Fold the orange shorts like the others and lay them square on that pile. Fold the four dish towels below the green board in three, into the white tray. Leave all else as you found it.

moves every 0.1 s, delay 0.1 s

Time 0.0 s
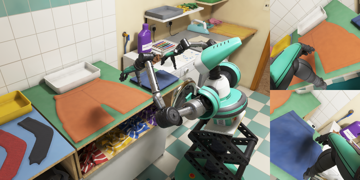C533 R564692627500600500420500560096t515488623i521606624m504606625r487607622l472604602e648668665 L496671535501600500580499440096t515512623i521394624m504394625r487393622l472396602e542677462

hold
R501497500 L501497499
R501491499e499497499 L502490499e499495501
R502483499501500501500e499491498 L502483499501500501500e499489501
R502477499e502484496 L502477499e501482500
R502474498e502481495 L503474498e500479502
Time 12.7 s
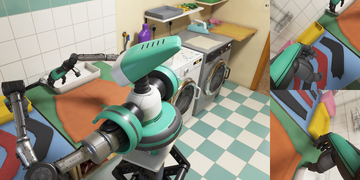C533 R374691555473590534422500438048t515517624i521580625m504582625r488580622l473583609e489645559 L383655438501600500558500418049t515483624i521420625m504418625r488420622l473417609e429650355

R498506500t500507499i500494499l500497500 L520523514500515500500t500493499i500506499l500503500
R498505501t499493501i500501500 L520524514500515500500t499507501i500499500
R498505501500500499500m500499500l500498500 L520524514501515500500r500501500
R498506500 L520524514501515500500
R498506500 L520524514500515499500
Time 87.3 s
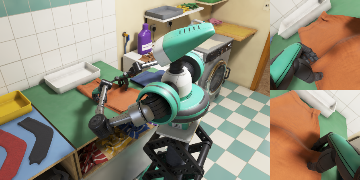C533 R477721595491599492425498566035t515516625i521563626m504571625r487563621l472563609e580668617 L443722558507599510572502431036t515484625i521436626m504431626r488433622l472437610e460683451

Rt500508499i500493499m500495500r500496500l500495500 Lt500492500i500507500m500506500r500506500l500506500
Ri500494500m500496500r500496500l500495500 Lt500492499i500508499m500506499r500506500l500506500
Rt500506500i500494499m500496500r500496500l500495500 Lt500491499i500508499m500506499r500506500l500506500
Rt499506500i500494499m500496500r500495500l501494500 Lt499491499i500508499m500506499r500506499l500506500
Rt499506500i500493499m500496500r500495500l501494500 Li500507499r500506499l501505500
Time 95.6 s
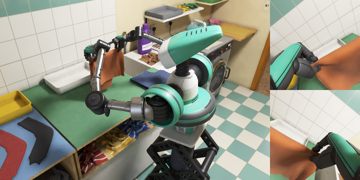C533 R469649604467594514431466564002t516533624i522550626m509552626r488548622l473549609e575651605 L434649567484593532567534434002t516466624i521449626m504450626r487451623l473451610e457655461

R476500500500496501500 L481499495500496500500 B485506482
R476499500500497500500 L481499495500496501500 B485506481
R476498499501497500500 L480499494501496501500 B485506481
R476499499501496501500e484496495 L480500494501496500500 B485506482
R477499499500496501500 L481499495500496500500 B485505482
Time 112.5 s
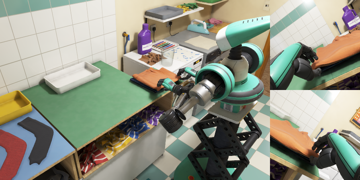C533 R589709612444574536445434551016t515534624i521567625m504565625r487562622l472564609e703687629 L553709577461573556552567448026t515474624i521433625m504433625r488432622l473430609e553684456

Rm500503501 B451500501
B459500500
Rm500501500 B474500500
R497502503
hold
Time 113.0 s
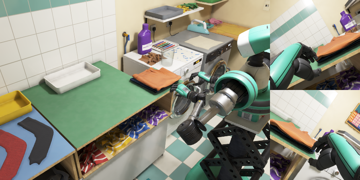C533 R606707595443574537446433550025t515527625i521567626m504567626r487568622l473570609e716687616 L570708560460572556552568448026t515474624i521433625m504433625r488432622l473430609e566684443

hold
L499500501
hold
hold
hold
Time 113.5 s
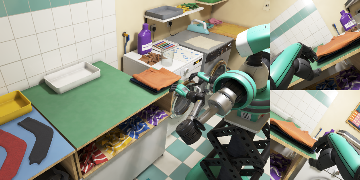C533 R604708596443574536445433551025t515527625i521567626m504567625r487568622l473570609e716687616 L568708562460573556552568448026t515474624i521433625m504433625r488432622l473430609e565684444

hold
hold
hold
hold
B499505500
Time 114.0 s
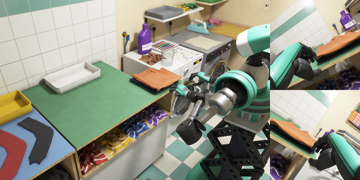C533 R604708597443574536445433551025t515527625i521567626m504567625r487568622l473570609e716687616 L568709562460573556552568448026t515474624i521433625m504433625r488432622l473430609e565684444

B498513500
B497522499
B497531499
B496538499
B495543499
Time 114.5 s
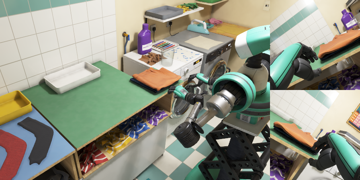C533 R598708588443574536446433551025t515527625i521567626m504567625r487568622l473570609e708687606 L562708553460573556552568448026t515474624i521433625m504433625r488432622l473430609e557684433

B494547499
B494551498
B494552498
B494552499
B494551499
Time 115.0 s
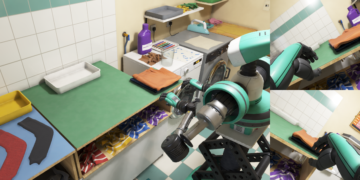C533 R581708567444574537446433551025t515527625i521567626m504567625r487568622l473570609e692687584 L545708532461573556552568448026t515474624i521433625m504433625r488432622l473430609e540684412

B494549498
B494544499
B495539499
B496532499
B497524499
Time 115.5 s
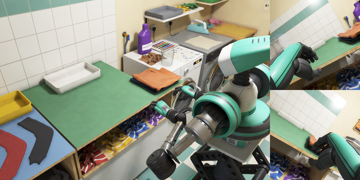C533 R567708547444574537446433551025t515527625i521567626m504567625r487568622l473570609e678687565 L530708513461573557551568448026t515474624i521433625m504433625r488432622l473430609e525684394

B498516500
hold
hold
hold
hold
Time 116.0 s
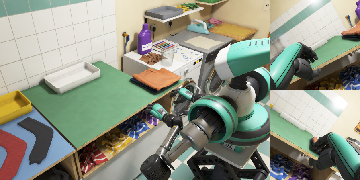C533 R563708543444574537446433551025t515527625i521567626m504567625r487568622l473570609e675688562 L527709509461573556551568447026t515474624i521433625m504433625r488432622l473430609e523684391

hold
hold
hold
hold
hold
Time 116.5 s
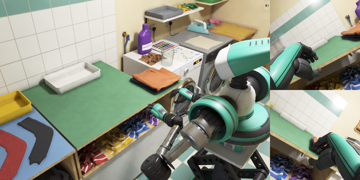C533 R563708543444574537446433551025t515527625i521567626m504567625r487568622l473570609e675687562 L527709509461573556551568448026t515474624i521433625m504433625r488432622l473430609e523684391

R500503500e503508496 L501503501e507511497
R500509499e506521490 L499510501e522532491
R500516499e508532488 L498521500499500499500e520536492
R500521500500500500500e508538487 L498530499498499498500e508529497
R498526498499499500500e511547477 L498537501498500498500e501526501
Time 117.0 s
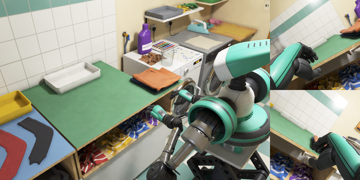C533 R563714543444574537446434552025t515527625i521567626m504567625r487568622l473570609e678700557 L527715509462574555552567446026t515474624i521433625m504433625r488432622l473430609e529697389

R498530499499499499500e515555463 L498540502498500498500e500526502
R500530501499500498500e511546471 L499535501498500498500e498525503
R501530502499501498500e504532488 L501531500498500497500e497524503
R499531501499500499500e500526498 L500531500497500497500e498523502
R499533501498500498500e499524500 L499533501497500498500e498524502
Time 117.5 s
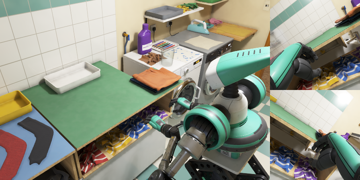C533 R563730544446577535444437553025t515527625i521567626m504567625r487568622l473570609e682722546 L527736509466578552555562444026t515474624i521433625m504433625r488432622l473430609e528710390

R499533501497500498500e498524501 L500533501498500498500e498524503
R500533500497500498500e498524502 L500532500498500498500e497524502
R500536500497500497500e498525502 L500536499497500497500e498525502
R500536500498500497500e498526501 L500537500497500497500e498525502
R500535500498500497500e498526501 L500535500498500497500e497525503
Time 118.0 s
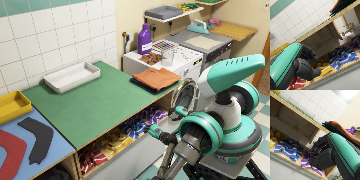C533 R563750544450581531441442556025t515527625i521567626m504567625r487568622l473570609e682735547 L527756509470582548558556441026t515474624i521433625m504433625r488432622l473430609e527724391

R500534500497500497500e498526502 L501534499497500497500e496525503
R500529500497500498500e497526503 L501529499e495524503
R500519500e498520503 L501519500499500499500e496519502
R500508500 L500508500
hold
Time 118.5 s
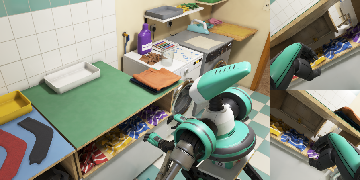C533 R563765544453584527439446559025t515527625i521567626m504567625r487568622l473570609e681747548 L527770509473585545560551439026t515474624i521433625m504433625r488432622l473430609e525734392

R501500499
R501502499500500499500
L500502500
hold
Lt500504501i500494502m500498500r500501499
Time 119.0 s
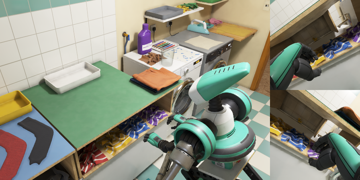C533 R563765544453584528439446558025t515527625i521567626m504567625r487568622l473570609e681746548 L527770509473585545560552439026t515474624i521433625m504433625r488432622l473430609e525734392

Lt500516502i501483503m501488502r500512493l501506499
Lt500529501i502470501m501474502r501524476l505521489
Lt500533498i503470498m502467500r502527457l507531470
Lt500524497i502478496m502473498r501515453l505524460
Li501490497r500504472l501509465
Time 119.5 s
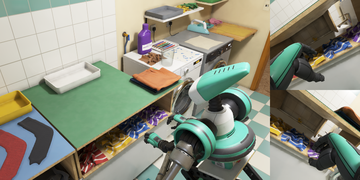C533 R563765544453584528439447558025t515527625i521567626m504567625r487568622l473570609e681746548 L527770509473585545560552439094t515507624i524398625m506400627r489461580l479461581e525734392

Lr501500490l500501479
Lr501500498
Lr501500498l501500496
Rt500498500i500503500m500501500
Rt500490502i501513502m500507501r500494497l500498500 Lr500500498
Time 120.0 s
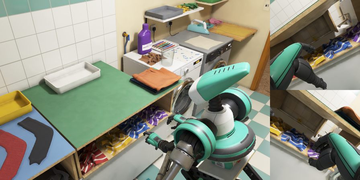C533 R563765544453584528439447558025t515526625i521567626m504567625r487568622l473570609e681746548 L527770509473585545560552439096t515512623i524394624m506394625r490460568l479461560e525734392

Rt500476501i502525501m501521502r502478483l503485494
Rt500467499i502532499m502532501r502473465l506473479 Lr500499499
Rt500471497m502531499r502480452l506472462
Ri501514497r501492465l504486460
Rm501509498l502496473
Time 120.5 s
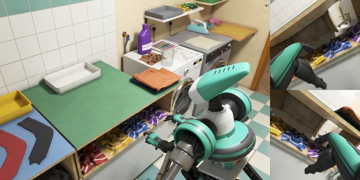C533 R563765544453584528439447558094t515492624i523602626m506601627r490539578l479540580e681746548 L527770509473585545560552439096t515512623i524394624m506394625r490460566l479461559e525734392

Rr500502495l500500487
Ri500502499r500501496
Rt500501501i500498501m500499500l500500498 Lt500494501i500504501m500501500
R499501502t500506501i500493500m500493500l500500499 L498501504499499499500t500489501i500511501m500507500
R497502505500501499500t500511501i500489500m500488500 L495501509498498498500t500485501i500515501m500512500
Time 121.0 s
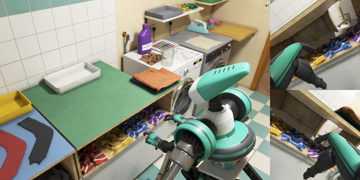C533 R563765544453584528439447558096t515489623i523602625m507606625r490540567l479539560e681746548 L527770509473585545560551439096t515509624i524397625m506395625r490460566l479461559e526735393

R496504509499501499500t500514501i500489500m500488500 L491502515497497498500t500487500i500513500m500512500
R495504511499501499500i500489500m500488500 L489503518496497498500t500488500i500512500m500512500
R494504511500501499500i500488500m500488500 L489503519495496497500t500487500i500512500m500512500
R494505511500501499500t500503498i500489500m500488500 L489503519495496497500i500512500m500512500
R495505511499501498500t500508499i500489500m500488500 L489504519496496497500i500511500m500512500
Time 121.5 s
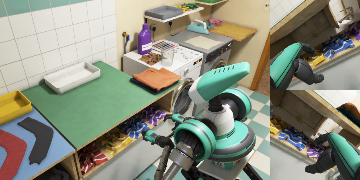C533 R560768549455585528439448560064t515504625i523582626m506585625r490540566l479539560e678747549 L521773519474590536567543439053t515486624i524420625m506416625r490460566l479461559e527745404

R495505511t500511500i500495500m500489500 L490505518496496497500t500497500i500505500m500511500
R495505511500501499500t500512500i500495500m500495500 L490505517496496497500t500497500i500503500m500505500
R495505511500501498500t500502500i500498500m500499500 L490505517496496497500t500497500i500501500m500504500e498508525
R495505511t501513498i500490498m500493498r500501498l500500498 L490505517496496497500t500496500
R495505511500501499500t500502500i500498500m500498500r500501500l500500499 L489505517496496497500t500494499i500504499m500504499r500500499
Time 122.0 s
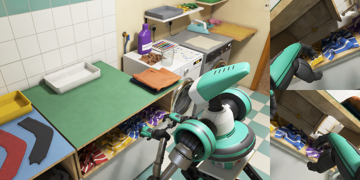C533 R557770555459587528438451561045t515515624i523575626m506576625r490540566l479539560e676747550 L516775527477593527573535441041t515482624i524426625m506426626r490460566l479461559e527751418

R495506510499502498500t500504500l500500501 L489506516496497497500t500499500i500501500m500501500
R495505510499502498500m500502501r500500501l500500501 L490506515496497497500t500499500
R495505510498502498500e493500506 L490506515495497496500t500501500i500498500m500499500
R495505511497502497500 L490506515495497496500i500499500m500499500
R495505511497502496500 L490507514496497496500
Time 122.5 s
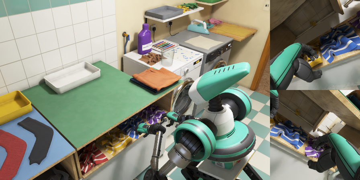C533 R554774561463589526438456565038t515520624i523573626m506573625r490541566l478539560e671748552 L510779537483597517579524444037t515479624i524427625m506427625r490460566l479461559e527753431

R496505510497503496500 L490508514496498495500
R496505510497503497500 L490508514495498495500
R495505511497503496500 L490508513495497495500
R495505511497503496500 L490509513496497495500
R495506510497502497500 L490509513496498495500
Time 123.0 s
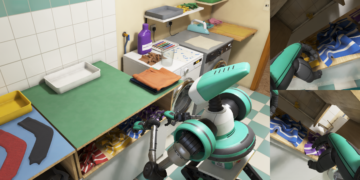C533 R552777566471593523439463570038t515520624i523573626m506573625r490541566l478539560e666750553 L505784543491599508583512446038t515479624i524427625m506427625r490460566l479461559e527753442

R496505509498502497500 L492508512496498496500
R497504508498502497500 L493508510496498496500
R497503507498502497500 L494507507497498497500
R498503505498502498500 L494505506498499498500
R499501502
